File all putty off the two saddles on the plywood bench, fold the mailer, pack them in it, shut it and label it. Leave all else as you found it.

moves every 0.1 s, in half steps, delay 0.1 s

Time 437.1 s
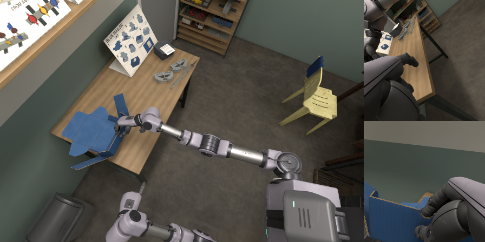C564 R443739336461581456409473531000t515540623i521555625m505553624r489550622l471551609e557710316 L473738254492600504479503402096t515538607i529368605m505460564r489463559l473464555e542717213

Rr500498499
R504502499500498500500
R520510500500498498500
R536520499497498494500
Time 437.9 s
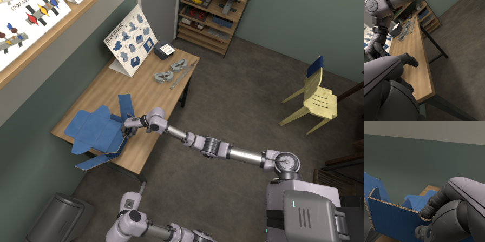C564 R452744336465582454407477529000t515539624i521553625m505552624r489550622l471550609e564726318 L473738254492600504479503402096t515538607i529368605m505460564r489463559l473464555e542717213

R541530503497496492500
R539530503497496492500t502515494i499493497r500496498
R541532503497496492500
R540534505497496492500
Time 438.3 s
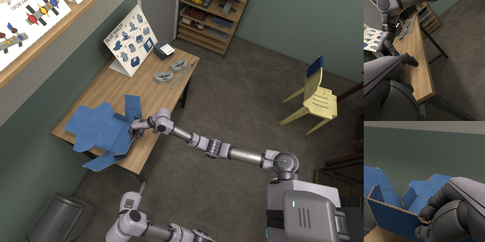C564 R461751336471583452405482527000t515539624i521553625m505552624r489551622l471550609e570735320 L473738254492600504479503402096t515538607i529368605m505460564r489463559l473464555e542717213

R538536505497496492500
R536536506499496492500
R534538506499496492500t503516494i500495498
R529536505497496492500
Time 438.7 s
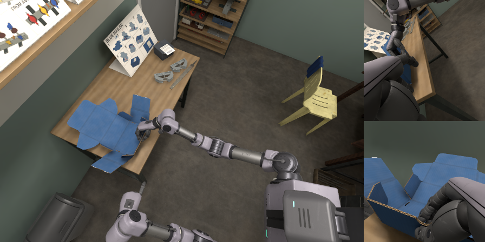C564 R470758337477583450404488525000t515538624i521552624m505552624r489551622l471550609e576742323 L473738254492600504479503402096t515538607i529368605m505460564r489463559l473464555e542717213

R517522503
R506508501
hold
hold
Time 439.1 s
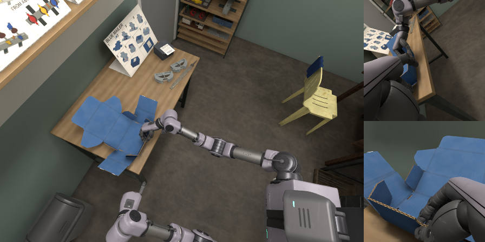C564 R474763338480583449403491523000t515538624i521552624m505552624r489551622l471550609e579744324 L473738254492600504479503402096t515538607i529368605m505460564r489463559l473464555e542717213

L497496494501486492500
L492490487501472484500
L489488484501470482500
L489490486503470481500
